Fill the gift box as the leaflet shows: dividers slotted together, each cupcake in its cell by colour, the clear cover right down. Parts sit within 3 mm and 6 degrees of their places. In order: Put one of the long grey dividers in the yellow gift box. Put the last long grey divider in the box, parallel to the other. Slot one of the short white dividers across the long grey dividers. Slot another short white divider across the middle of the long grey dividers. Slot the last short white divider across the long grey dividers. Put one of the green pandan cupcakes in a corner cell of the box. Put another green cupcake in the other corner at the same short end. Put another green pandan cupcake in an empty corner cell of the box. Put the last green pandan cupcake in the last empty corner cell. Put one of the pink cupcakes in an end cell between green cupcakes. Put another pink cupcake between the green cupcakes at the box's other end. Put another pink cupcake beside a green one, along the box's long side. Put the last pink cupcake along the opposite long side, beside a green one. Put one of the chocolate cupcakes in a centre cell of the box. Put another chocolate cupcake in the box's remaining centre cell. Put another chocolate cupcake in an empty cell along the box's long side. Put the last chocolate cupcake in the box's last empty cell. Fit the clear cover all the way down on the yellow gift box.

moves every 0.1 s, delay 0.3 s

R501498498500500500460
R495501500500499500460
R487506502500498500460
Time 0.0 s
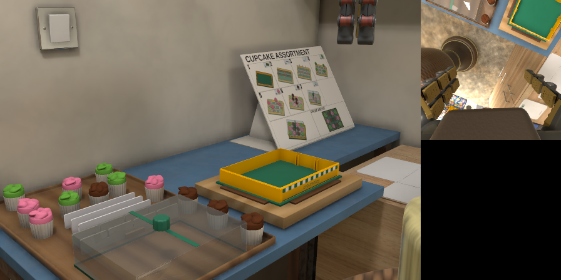C516 R554513419500600500536500593132e547402324

R475513504500494500500
R464518507501488500460
R457522508500484501460
R454523508500482501460
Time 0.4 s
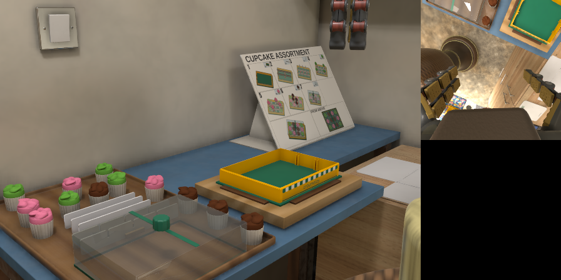C516 R550515420500600500534500594127e546402325

R454524508501482501460
R454525508501482501460
R454525509500482501460
R454524509500482501460
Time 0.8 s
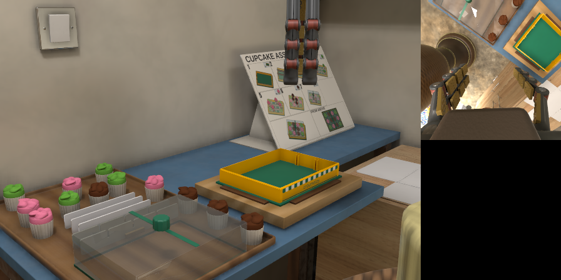C516 R531525424501600500511500599092e541405333

R454525509501482501460
R454525508501482501460
R454526508501482501463
R455526509500482501500
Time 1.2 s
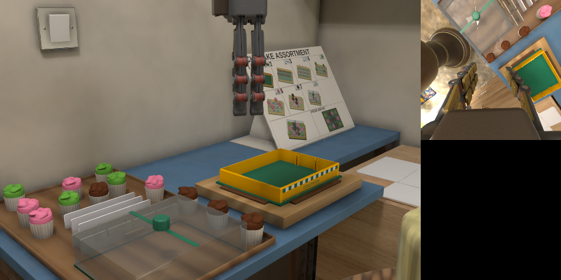C516 R511537429501600499484501599055e533410343

R455526509500482501500
R455526509501482502500
R456527508501483502500
R457527508501483501500
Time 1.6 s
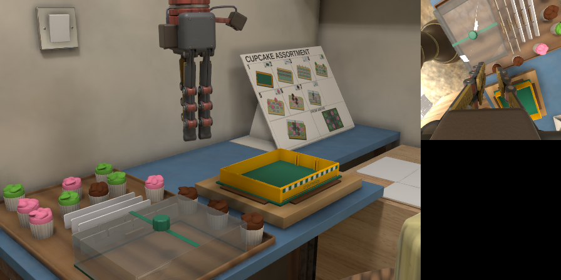C516 R493548433501600499461501592024e523418353

R461526508501485501500
R467524506501488501500
R478519504501493501500
R487514502
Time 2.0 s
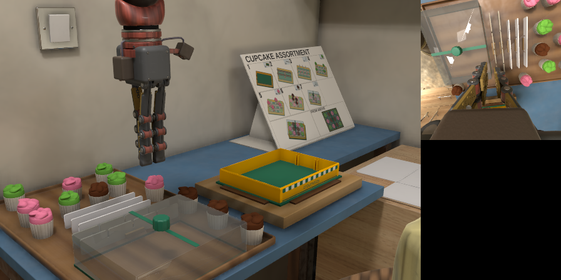C516 R471562437501600499436501577014e511428362

R495507501
R499502499500500501500
hold
hold
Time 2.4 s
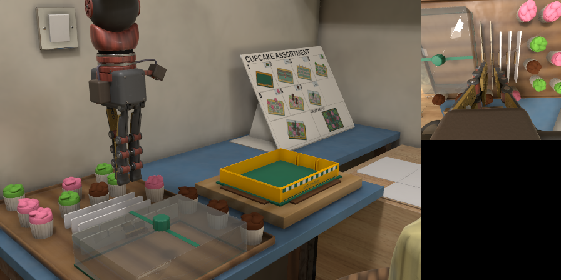C516 R462569439501600500430501571014e504436367

hold
hold
R501497499
R501496498
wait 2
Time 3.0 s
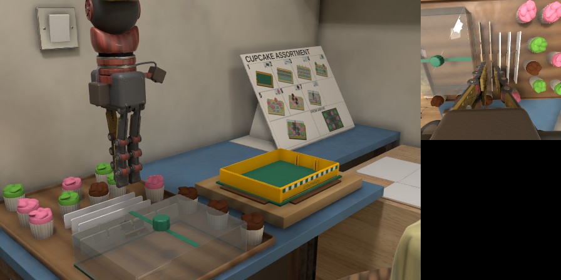C516 R462570439500600500430500571014e503437368

hold
R501507499
R501516499
R500524499
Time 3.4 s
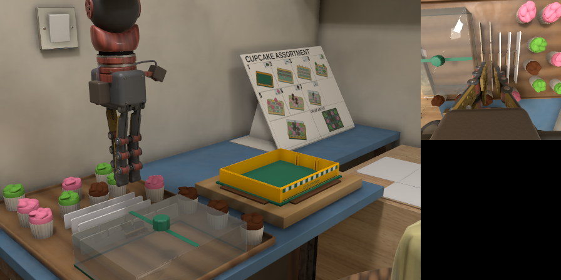C516 R462570439500600500430500571014e503436367

R500527500
R501528498
R501523498
R501516498
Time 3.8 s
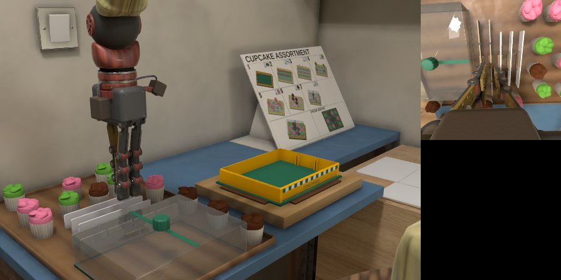C516 R462577440500600500430500571014e502440370

R500510499
R501505499
hold
hold
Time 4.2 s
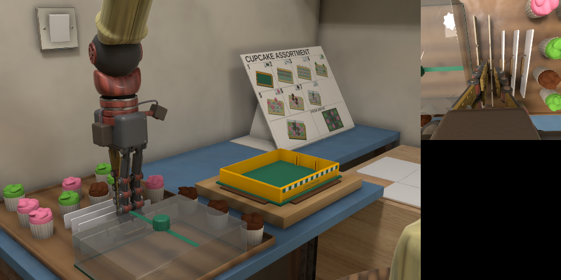C516 R462588439500600499430501571014e500446373

R500497498501500500486
R500498498
R500498499500500500500
hold
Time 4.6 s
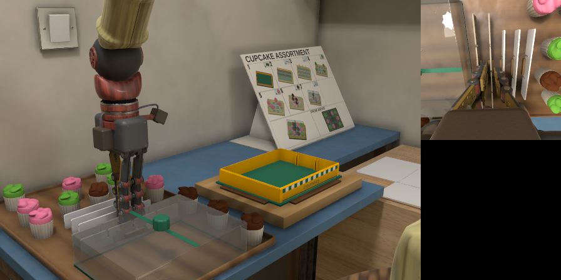C516 R462589440500600500430500571014e500447374

hold
hold
hold
hold
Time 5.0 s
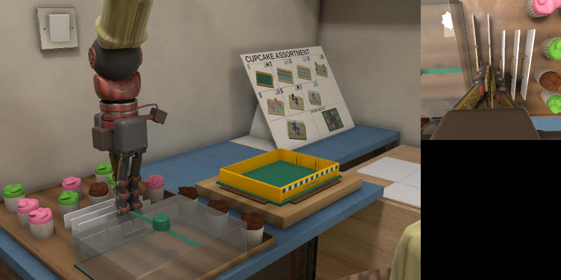C516 R462589440500600500430500571002e500447374

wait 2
R501493499
R501486499
R502478499
R505473501
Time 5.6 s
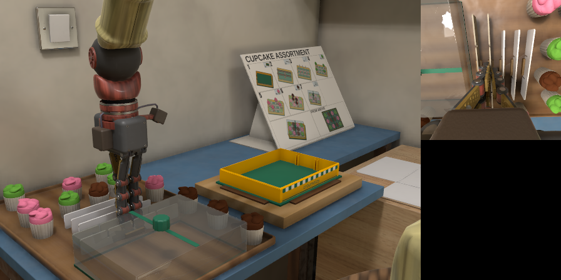C516 R462589439500600500430500571002e500447374

R513465507
R522461515
R532465522499500501500
R539475526
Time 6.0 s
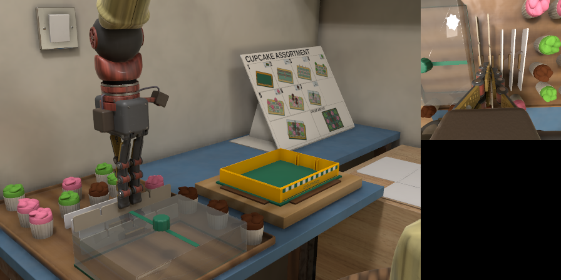C516 R462581440500600500430500571002e502442371

R543484529
R544490529499500500500
R545494529
R545497530
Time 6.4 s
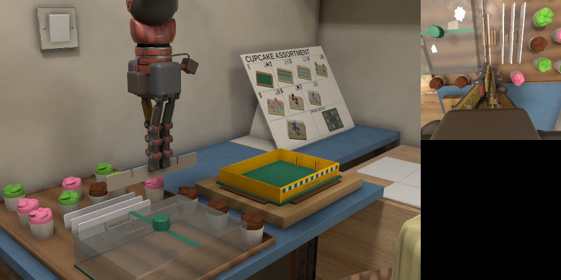C516 R478567451499600499430499571002e511437372

R545498530
R545499529500500500500
R545498530
R545498530
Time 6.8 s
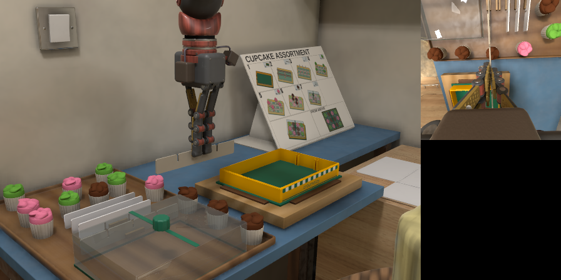C516 R497565464498600498430500571002e520440379

R544499529500500500500
R543499528500500501500
R539501525
R532502521
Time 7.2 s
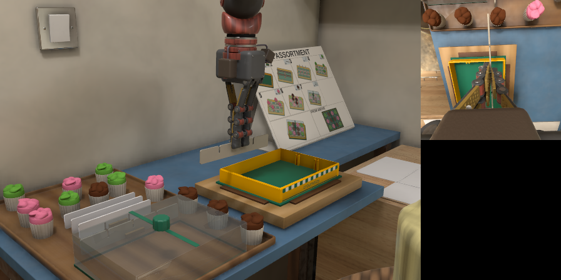C516 R516565478498600497430500571002e530446387

R522503513
R513502508
R507501502
hold
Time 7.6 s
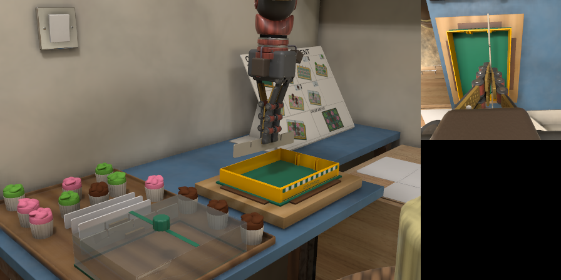C516 R532567489496600496430500571002e538455394

hold
hold
hold
hold
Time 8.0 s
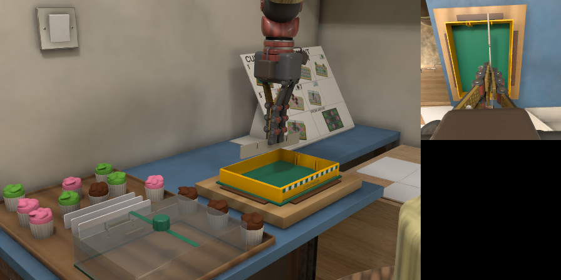C516 R534568491497600497430500571002e540457395

hold
R500499499
R500502499
R501504499
R501504499
R501503499500501500500
R500503499
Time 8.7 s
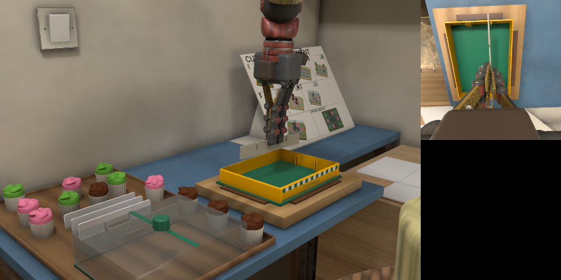C516 R534568491497600497430500571002e540458396

R500503499
R500503498
R501503498
R501503499
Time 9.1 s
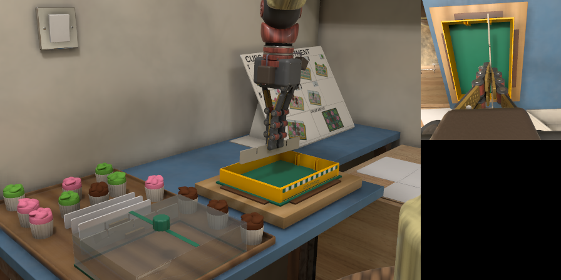C516 R534571491497600497430500572002e540460397

R501503499
R501503499
R501502499
R502501500
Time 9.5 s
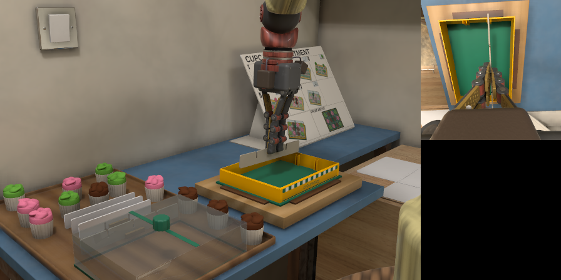C516 R534573491497600497430500572002e540461397

R503500500
R503499500501500500500
R502500500
R502500500502500499500
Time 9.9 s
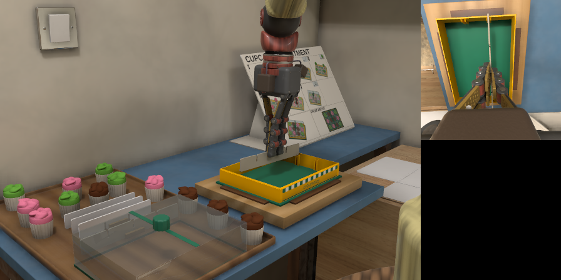C516 R535575491497600497430500572002e540462398

R502501500
R502502500501500499500
R501503499501500498500
R501504498
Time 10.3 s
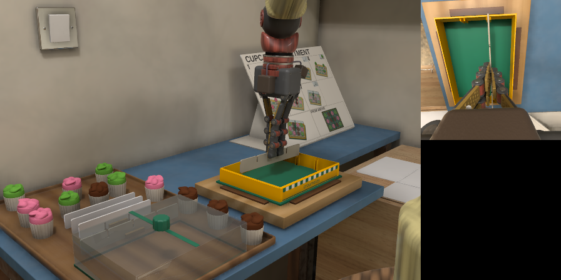C516 R535576491498600498430500572002e540462398

R501503498501500499500
R501504499501500500500
R501504498
R502504498
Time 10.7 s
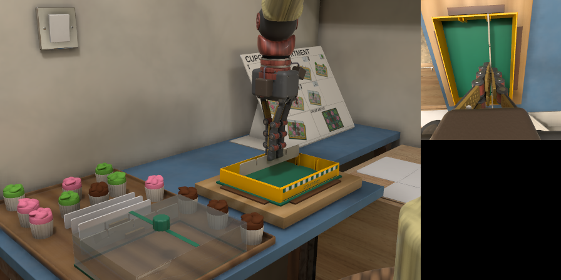C516 R534577491500600499430500572002e539462397

R501504499
R501504499
R501504499
R501503499
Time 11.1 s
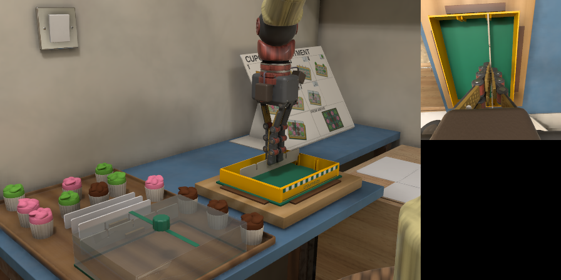C516 R534580491500600500430500571002e539462397

R501503499
R501503499
R501502499
hold
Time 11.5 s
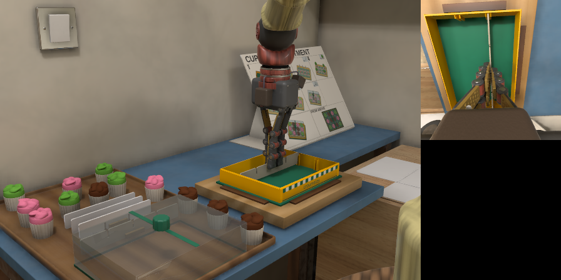C516 R534582491500600500430500572002e539464398

hold
R500498499
hold
hold
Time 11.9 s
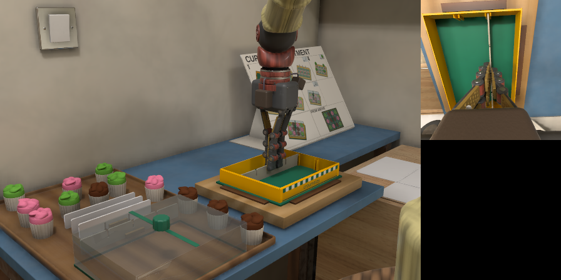C516 R534583491500600500430500572002e539464398

hold
hold
hold
hold
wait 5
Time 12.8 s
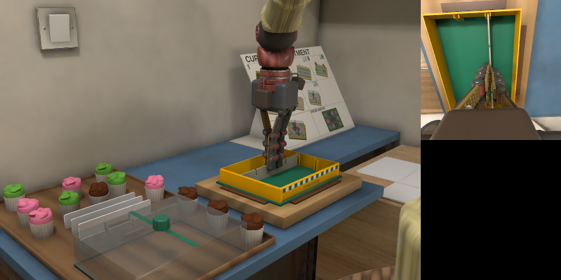C516 R534583491500600500430500572002e539464398

R501498498500500500510
R501498498500500500508
hold
hold
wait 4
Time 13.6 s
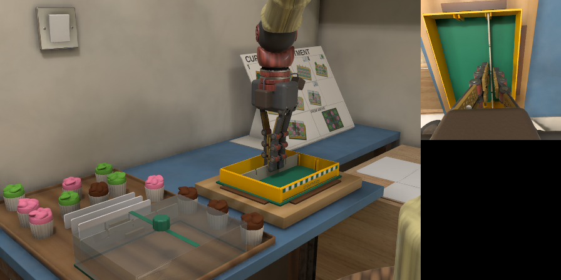C516 R534583491500600500430500572013e539464398

R501493499
R500487498
R494480493
R485478485500500500496
R473480476
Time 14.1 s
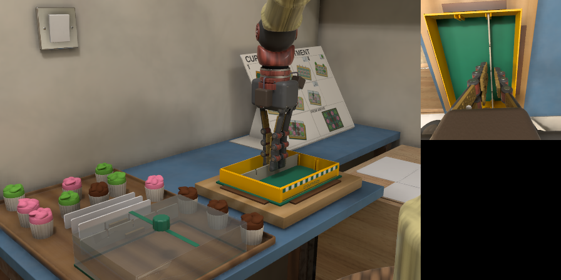C516 R534581491500600500430500572014e539464398

R463486468
R458491464
R458494464
R459497464
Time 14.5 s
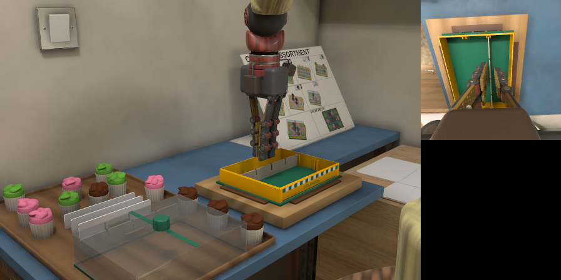C516 R526574484500600501430500572014e536455393

R459497464
R458497464
R458498464500500501500
R458499463
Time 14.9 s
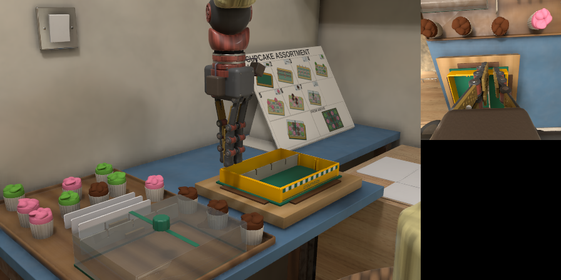C516 R507572469501600501430500572010e526445384

R458498464
R458498464
R459497465
R464498469
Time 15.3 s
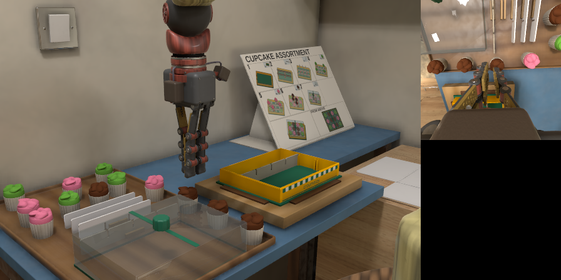C516 R488572453500600501430499572010e517439375

R471498474
R480498481
R487498487
R494498493
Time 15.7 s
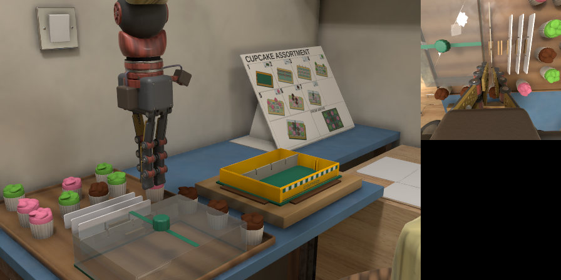C516 R471572439500600501430500572010e509435368

hold
R500498499
hold
R500499499499500500500
